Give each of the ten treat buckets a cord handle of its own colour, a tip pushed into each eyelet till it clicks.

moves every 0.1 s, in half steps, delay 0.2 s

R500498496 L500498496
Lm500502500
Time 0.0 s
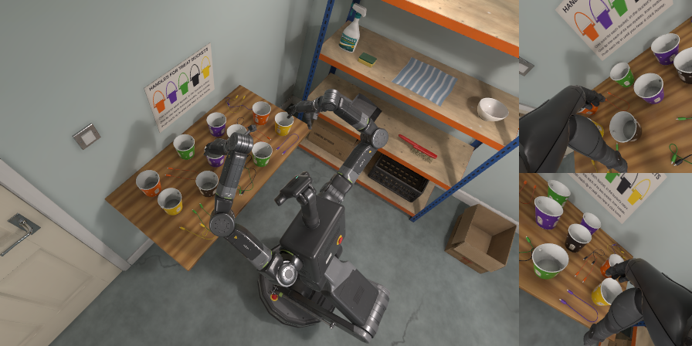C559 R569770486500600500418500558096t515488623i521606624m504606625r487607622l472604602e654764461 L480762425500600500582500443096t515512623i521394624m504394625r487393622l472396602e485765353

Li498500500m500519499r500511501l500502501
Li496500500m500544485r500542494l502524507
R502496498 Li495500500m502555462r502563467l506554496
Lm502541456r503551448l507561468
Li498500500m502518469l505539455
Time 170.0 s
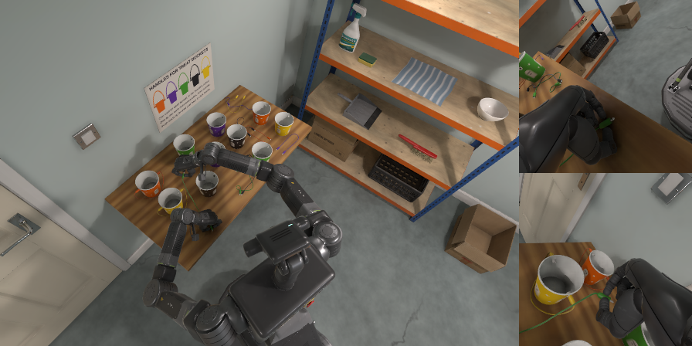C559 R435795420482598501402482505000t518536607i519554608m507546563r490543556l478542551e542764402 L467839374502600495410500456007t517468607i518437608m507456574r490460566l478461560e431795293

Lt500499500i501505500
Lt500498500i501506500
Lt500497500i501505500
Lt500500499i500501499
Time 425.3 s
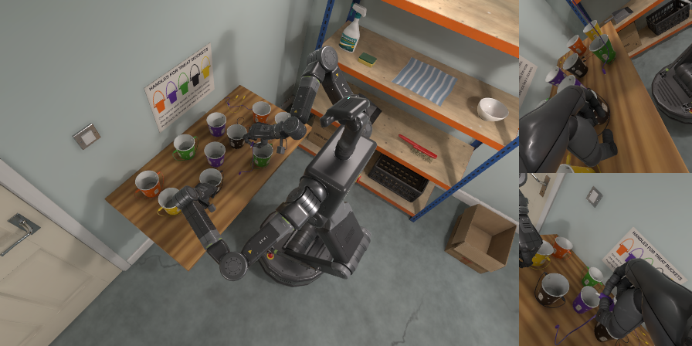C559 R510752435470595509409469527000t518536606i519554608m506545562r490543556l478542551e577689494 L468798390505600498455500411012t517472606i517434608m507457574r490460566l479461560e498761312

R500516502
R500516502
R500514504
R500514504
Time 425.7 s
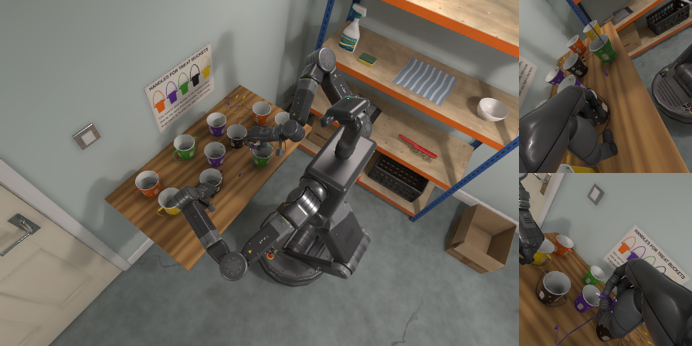C559 R510756435470595509409469527000t518536606i519554608m506545562r490543556l478542551e576690493 L468798390505600498455500411012t517472606i517434608m507457574r490460566l479461560e498761312

R500512504
R500510502
hold
R502502502
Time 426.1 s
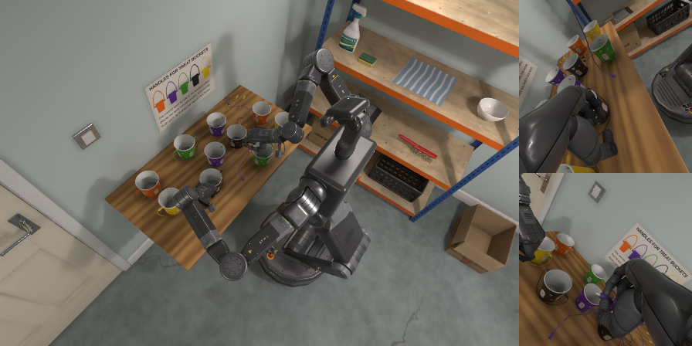C559 R509759435470595509409469527000t518536606i519554608m506545562r490543556l478542551e574692493 L468798390505600498455500411012t517472606i517434608m507457574r490460566l479461560e498761312

R502502502
hold
hold
hold
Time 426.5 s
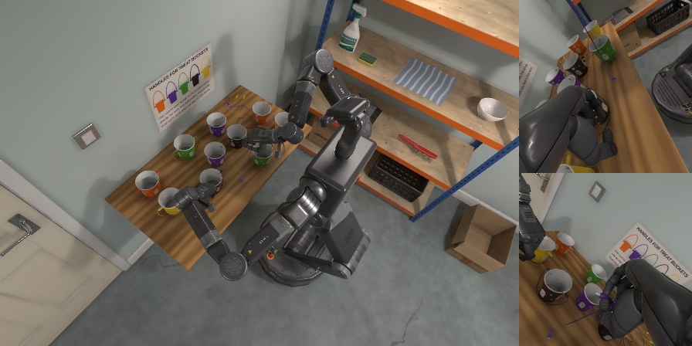C559 R509760435470595509409469527000t518536606i519554608m506545562r490543556l478542551e574692493 L468798390505600498455500411012t517472606i517434608m507457574r490460566l479461560e498761312

hold
hold
hold
hold
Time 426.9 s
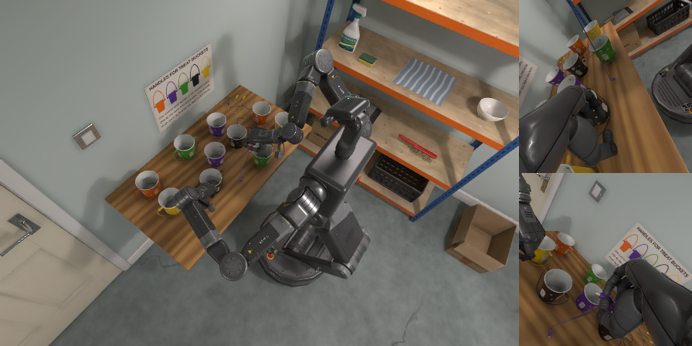C559 R509760435470595509409469527000t518536606i519554608m506545562r490543556l478542551e573692493 L468798390505600498455500411012t517472606i517434608m507457574r490460566l479461560e498761312

hold
hold
hold
hold
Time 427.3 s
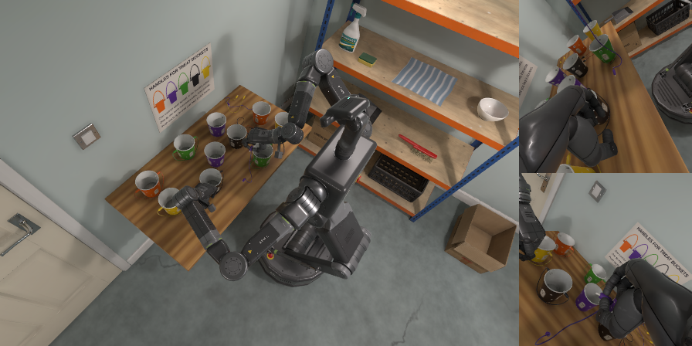C559 R509760435470595509409469527000t518536606i519554608m506545562r490543556l478542551e573692493 L468798390505600498455500411012t517472606i517434608m507457574r490460566l479461560e498761312

hold
hold
hold
hold
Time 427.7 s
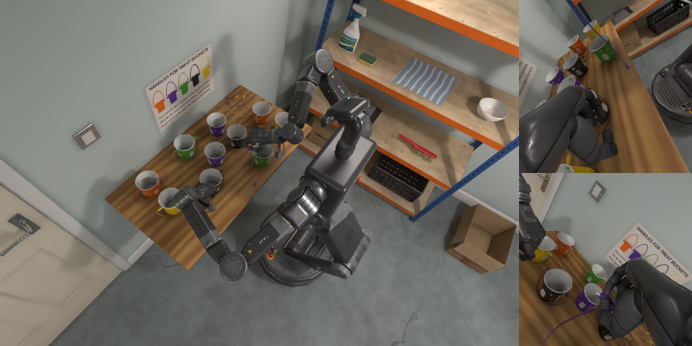C559 R509760435470595509409469527000t518536606i519554608m506545562r490543556l478542551e573692493 L468798390505600498455500411012t517472606i517434608m507457574r490460566l479461560e498761312

hold
hold
hold
hold
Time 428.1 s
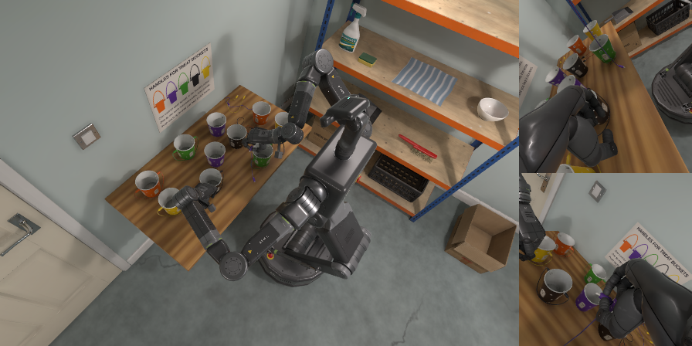C559 R509760435470595509409469527000t518536606i519554608m506545562r490543556l478542551e573692493 L468798390505600498455500411012t517472606i517434608m507457574r490460566l479461560e498761312

hold
hold
hold
hold
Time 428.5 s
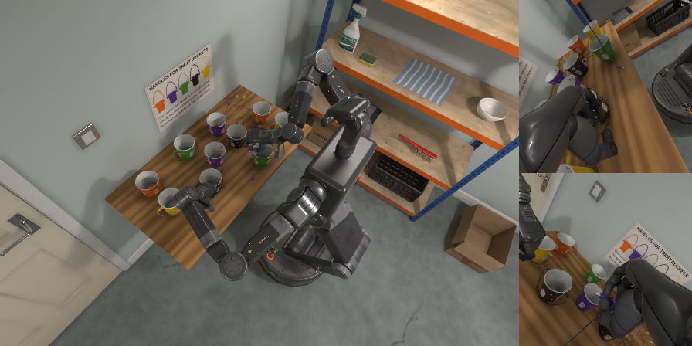C559 R509760435470595509409469527000t518536606i519554608m506545562r490543556l478542551e573692493 L468798390505600498455500411012t517472606i517434608m507457574r490460566l479461560e498761312

Rt502512494
hold
hold
hold
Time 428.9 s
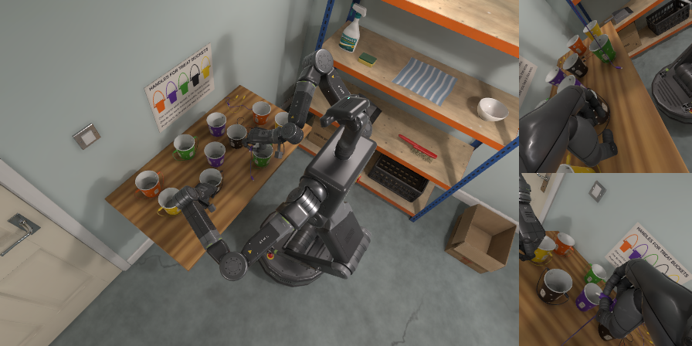C559 R509760435470595509409469527000t518536606i519554608m506545562r490543556l478542551e573692493 L468798390505600498455500411012t517472606i517434608m507457574r490460566l479461560e498761312

hold
hold
hold
hold
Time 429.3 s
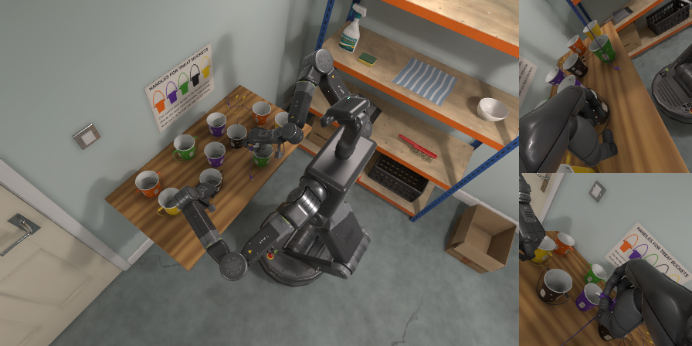C559 R509760435470595509409469527000t518536606i519554608m506545562r490543556l478542551e573692493 L468798390505600498455500411012t517472606i517434608m507457574r490460566l479461560e498761312

hold
hold
hold
hold
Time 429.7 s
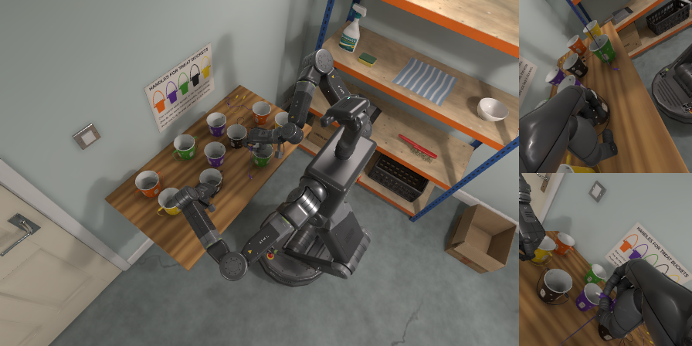C559 R509760435470595509409469527000t518536606i519554608m506545562r490543556l478542551e573692493 L468798390505600498455500411012t517472606i517434608m507457574r490460566l479461560e498761312

hold
hold
hold
hold
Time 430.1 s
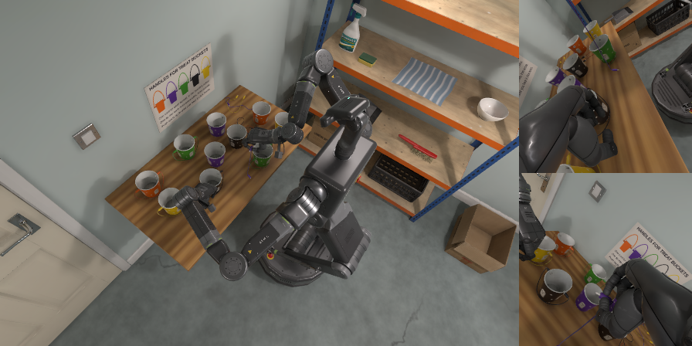C559 R509760435470595509409469527000t518536606i519554608m506545562r490543556l478542551e573692493 L468798390505600498455500411012t517472606i517434608m507457574r490460566l479461560e498761312

hold
hold
hold
hold
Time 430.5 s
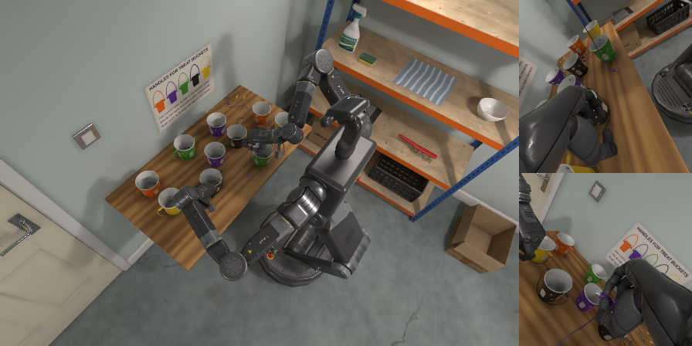C559 R509760435470595509409469527000t518536606i519554608m506545562r490543556l478542551e573692493 L468798390505600498455500411012t517472606i517434608m507457574r490460566l479461560e498761312

hold
hold
hold
hold
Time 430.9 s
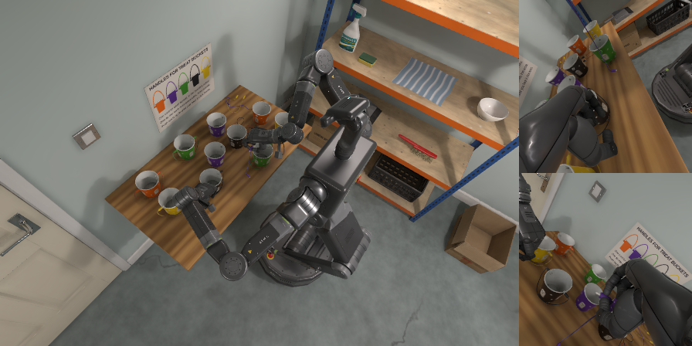C559 R509760435470595509409469527000t518536606i519554608m506545562r490543556l478542551e573692493 L468798390505600498455500411012t517472606i517434608m507457574r490460566l479461560e498761312

hold
hold
hold
hold
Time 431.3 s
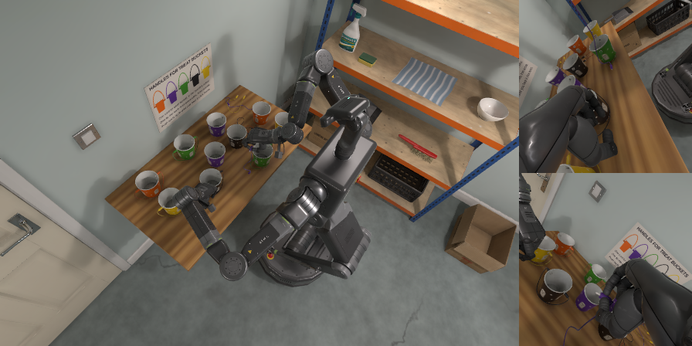C559 R509760435470595509409469527000t518536606i519554608m506545562r490543556l478542551e573692493 L468798390505600498455500411012t517472606i517434608m507457574r490460566l479461560e498761312

hold
hold
hold
hold
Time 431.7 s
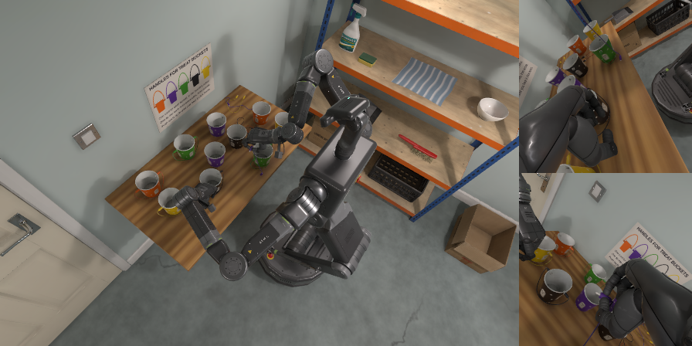C559 R509760435470595509409469527000t518536606i519554608m506545562r490543556l478542551e573692493 L468798390505600498455500411012t517472606i517434608m507457574r490460566l479461560e498761312

hold
hold
hold
hold
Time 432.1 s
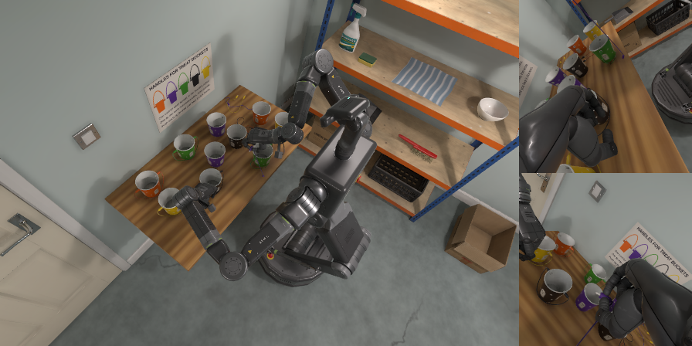C559 R509760435470595509409469527000t518536606i519554608m506545562r490543556l478542551e573692493 L468798390505600498455500411012t517472606i517434608m507457574r490460566l479461560e498761312

hold
hold
hold
hold
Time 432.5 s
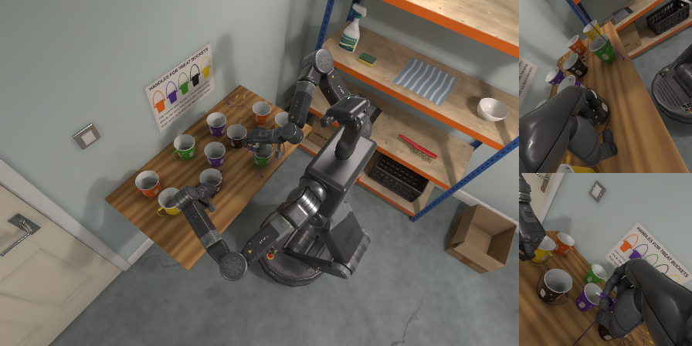C559 R509760435470595509409469527000t518536606i519554608m506545562r490543556l478542551e573692493 L468798390505600498455500411012t517472606i517434608m507457574r490460566l479461560e498761312

hold
hold
hold
hold
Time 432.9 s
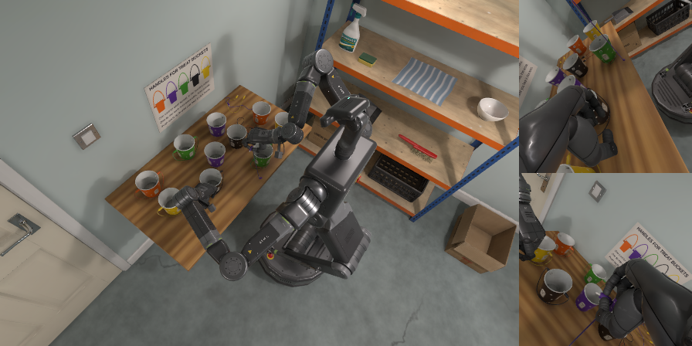C559 R509760435470595509409469527000t518536606i519554608m506545562r490543556l478542551e573692493 L468798390505600498455500411012t517472606i517434608m507457574r490460566l479461560e498761312

hold
hold
hold
hold
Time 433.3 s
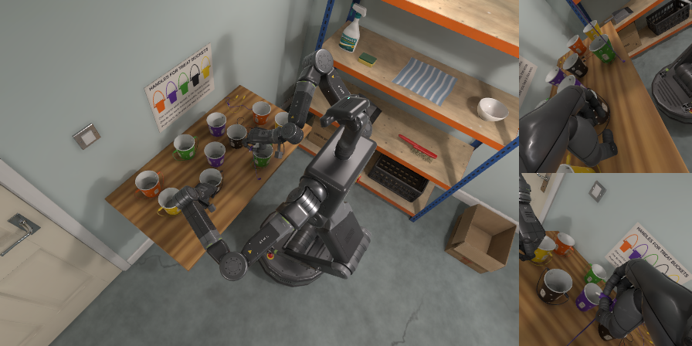C559 R509760435470595509409469527000t518536606i519554608m506545562r490543556l478542551e573692493 L468798390505600498455500411012t517472606i517434608m507457574r490460566l479461560e498761312

hold
hold
hold
hold
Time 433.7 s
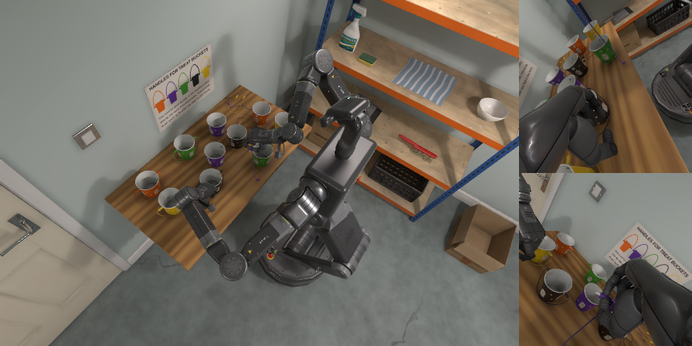C559 R509760435470595509409469527000t518536606i519554608m506545562r490543556l478542551e573692493 L468798390505600498455500411012t517472606i517434608m507457574r490460566l479461560e498761312

hold
hold
hold
hold
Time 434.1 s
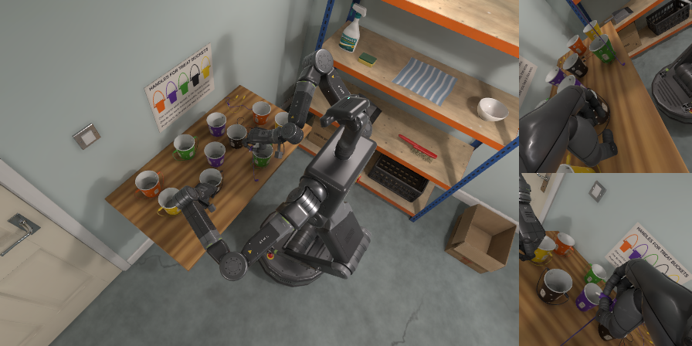C559 R509760435470595509409469527000t518536606i519554608m506545562r490543556l478542551e573692493 L468798390505600498455500411012t517472606i517434608m507457574r490460566l479461560e498761312

hold
hold
hold
hold
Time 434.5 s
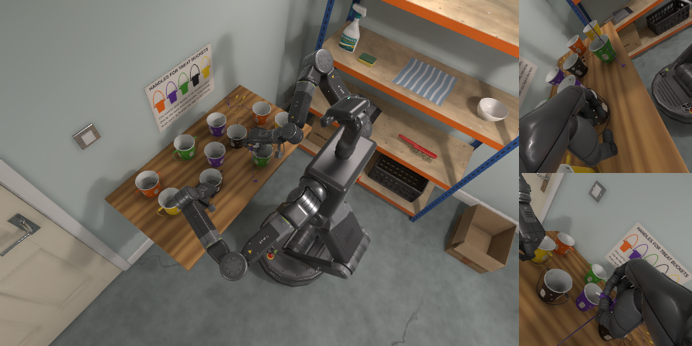C559 R509760435470595509409469527000t518536606i519554608m506545562r490543556l478542551e573692493 L468798390505600498455500411012t517472606i517434608m507457574r490460566l479461560e498761312

hold
hold
hold
hold
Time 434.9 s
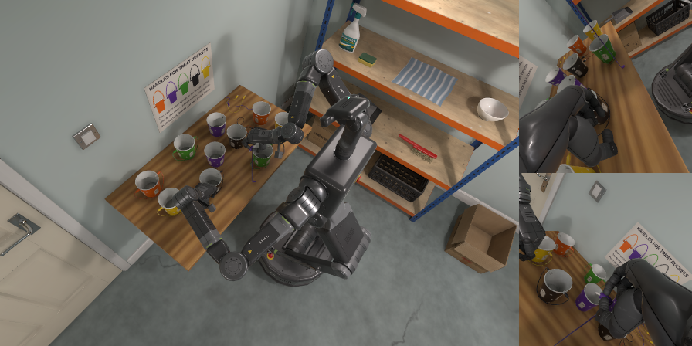C559 R509760435470595509409469527000t518536606i519554608m506545562r490543556l478542551e573692493 L468798390505600498455500411012t517472606i517434608m507457574r490460566l479461560e498761312

hold
hold
hold
hold
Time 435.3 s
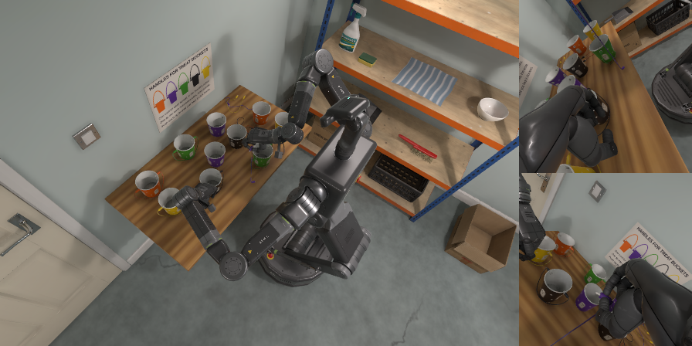C559 R509760435470595509409469527000t518536606i519554608m506545562r490543556l478542551e573692493 L468798390505600498455500411012t517472606i517434608m507457574r490460566l479461560e498761312

hold
hold
hold
hold
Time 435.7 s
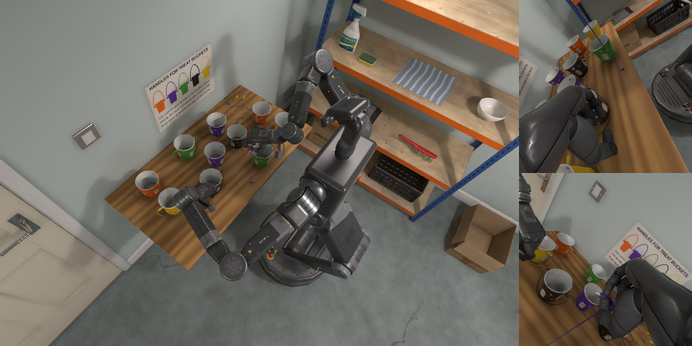C559 R509760435470595509409469527000t518536606i519554608m506545562r490543556l478542551e573692493 L468798390505600498455500411012t517472606i517434608m507457574r490460566l479461560e498761312

hold
Rt500512495
hold
hold
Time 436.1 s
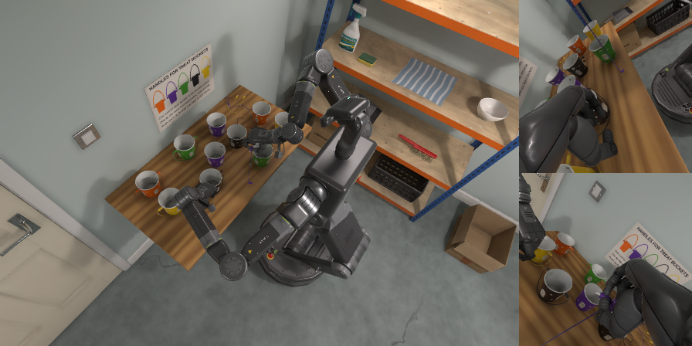C559 R509760435470595509409469527000t518536606i519554608m506545562r490543556l478542551e573692493 L468798390505600498455500411012t517472606i517434608m507457574r490460566l479461560e498761312

hold
hold
hold
hold
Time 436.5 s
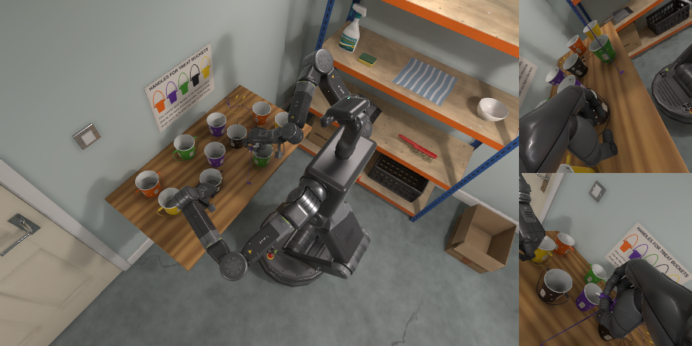C559 R509760435470595509409469527000t518536606i519554608m506545562r490543556l478542551e573692493 L468798390505600498455500411012t517472606i517434608m507457574r490460566l479461560e498761312

hold
hold
hold
hold
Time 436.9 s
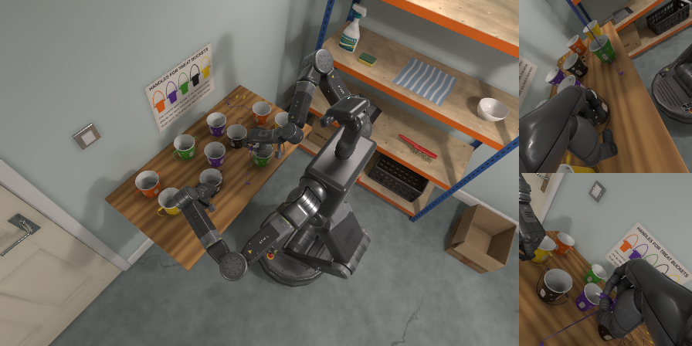C559 R509760435470595509409469527000t518536606i519554608m506545562r490543556l478542551e573692493 L468798390505600498455500411012t517472606i517434608m507457574r490460566l479461560e498761312

hold
hold
hold
hold
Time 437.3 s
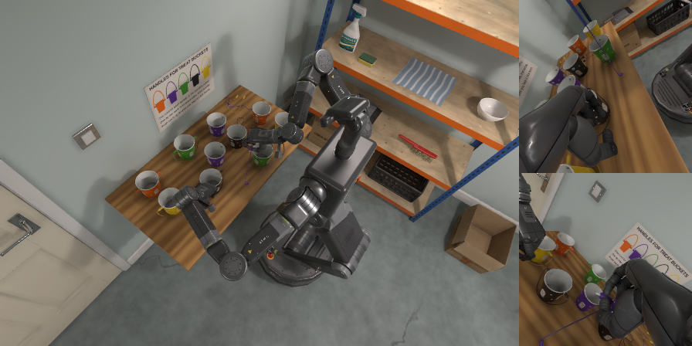C559 R509760435470595509409469527000t518536606i519554608m506545562r490543556l478542551e573692493 L468798390505600498455500411012t517472606i517434608m507457574r490460566l479461560e498761312

hold
hold
hold
hold
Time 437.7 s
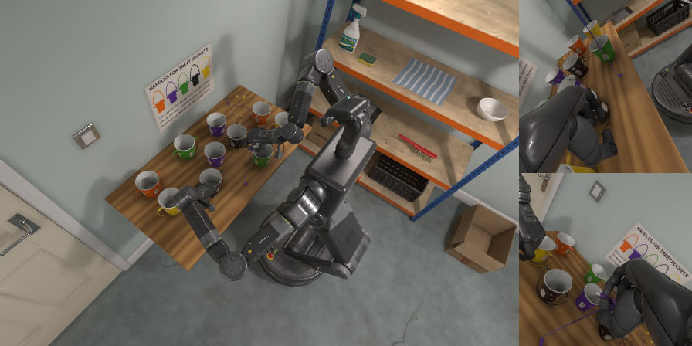C559 R509760435470595509409469527000t518536606i519554608m506545562r490543556l478542551e573692493 L468798390505600498455500411012t517472606i517434608m507457574r490460566l479461560e498761312

hold
hold
hold
hold
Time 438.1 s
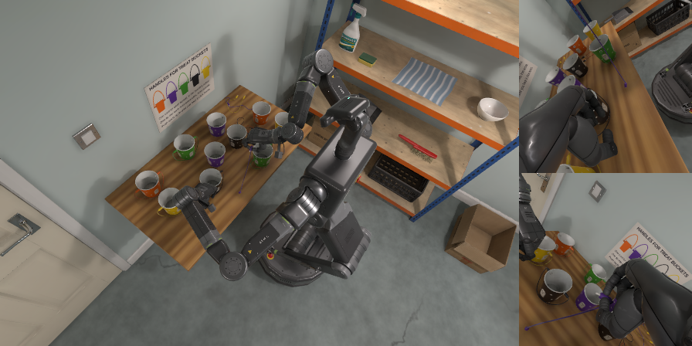C559 R509760435470595509409469527000t518536606i519554608m506545562r490543556l478542551e573692493 L468798390505600498455500411012t517472606i517434608m507457574r490460566l479461560e498761312

hold
hold
hold
hold
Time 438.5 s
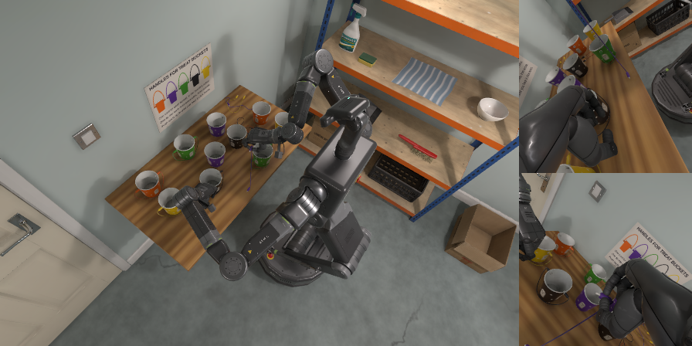C559 R509760435470595509409469527000t518536606i519554608m506545562r490543556l478542551e573692493 L468798390505600498455500411012t517472606i517434608m507457574r490460566l479461560e498761312

hold
hold
hold
hold
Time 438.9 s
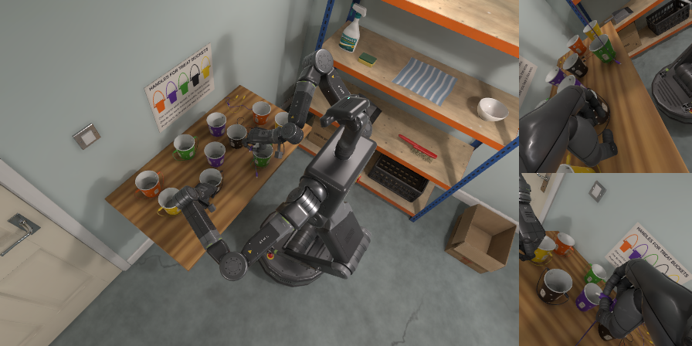C559 R509760435470595509409469527000t518536606i519554608m506545562r490543556l478542551e573692493 L468798390505600498455500411012t517472606i517434608m507457574r490460566l479461560e498761312

hold
hold
hold
hold
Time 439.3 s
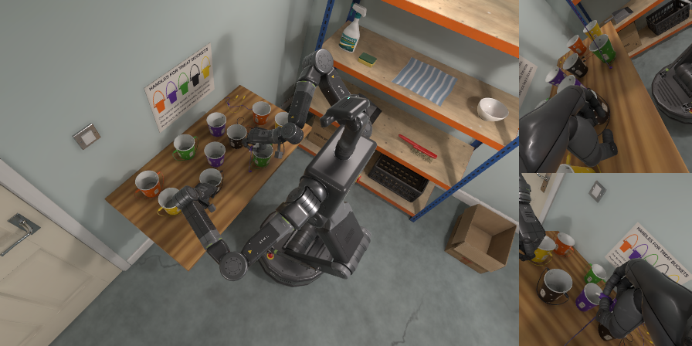C559 R509760435470595509409469527000t518536606i519554608m506545562r490543556l478542551e573692493 L468798390505600498455500411012t517472606i517434608m507457574r490460566l479461560e498761312

hold
hold
hold
hold
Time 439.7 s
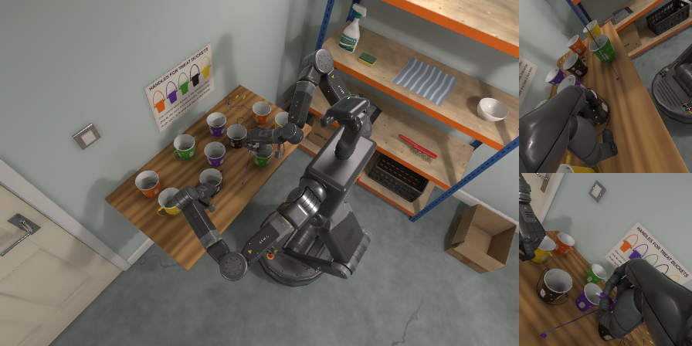C559 R509760435470595509409469527000t518536606i519554608m506545562r490543556l478542551e573692493 L468798390505600498455500411012t517472606i517434608m507457574r490460566l479461560e498761312

hold
hold
hold
hold
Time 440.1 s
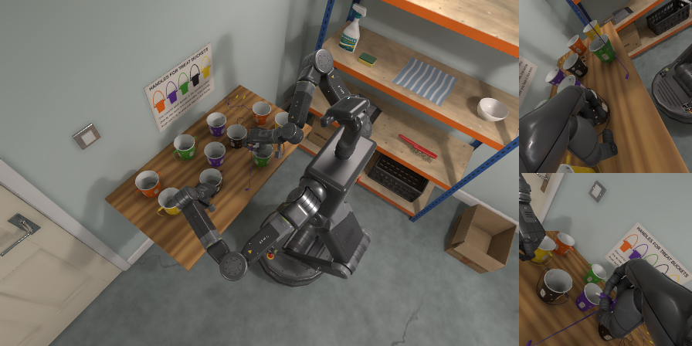C559 R509760435470595509409469527000t518536606i519554608m506545562r490543556l478542551e573692493 L468798390505600498455500411012t517472606i517434608m507457574r490460566l479461560e498761312

hold
hold
hold
hold
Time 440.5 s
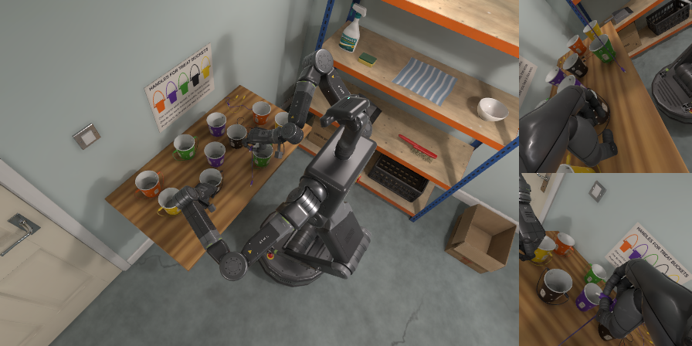C559 R509760435470595509409469527000t518536606i519554608m506545562r490543556l478542551e573692493 L468798390505600498455500411012t517472606i517434608m507457574r490460566l479461560e498761312

hold
hold
hold
R498502504
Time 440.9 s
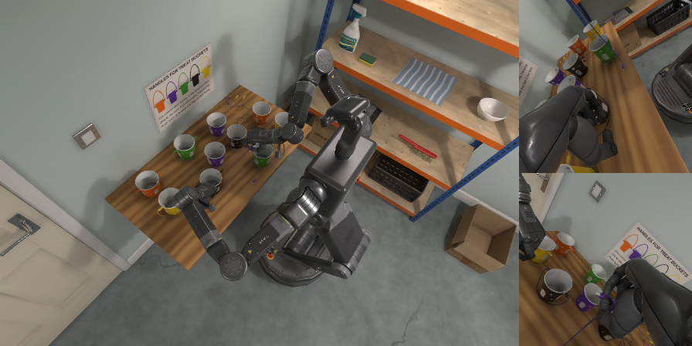C559 R509760435470595509409469527000t518536606i519554608m506545562r490543556l478542551e573692493 L468798390505600498455500411012t517472606i517434608m507457574r490460566l479461560e498761312

R494506506
R488514508
R482522510
R478526512
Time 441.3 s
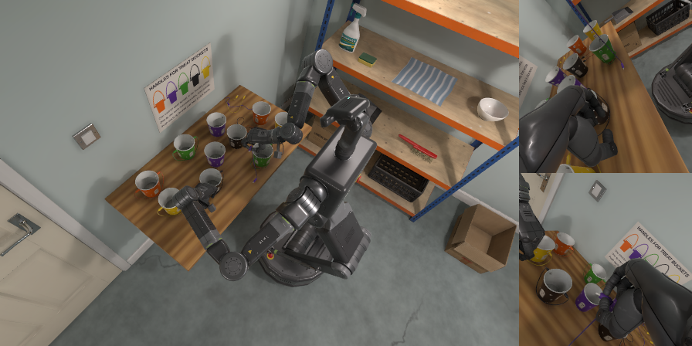C559 R508761436470595509409469527000t518536606i519554608m506545562r490543556l478542551e573693493 L468798390505600498455500411012t517472606i517434608m507457574r490460566l479461560e498761312

R476528514e484516498
R476528514
R480524514
R486518510
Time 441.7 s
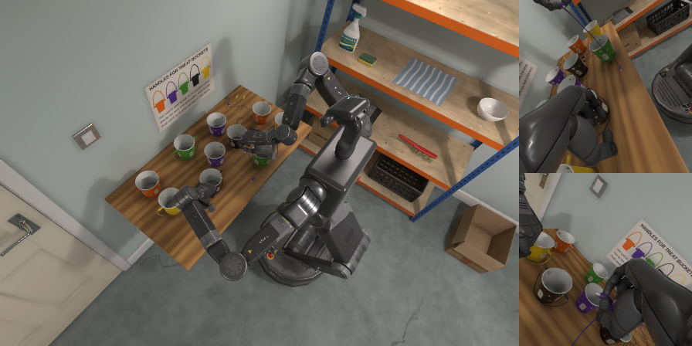C559 R503766438470595509409469527000t518536606i519554608m506545562r490543556l478542551e570696494 L468798390505600498455500411012t517472606i517434608m507457574r490460566l479461560e498761312

R490512506
R496506504
hold
hold
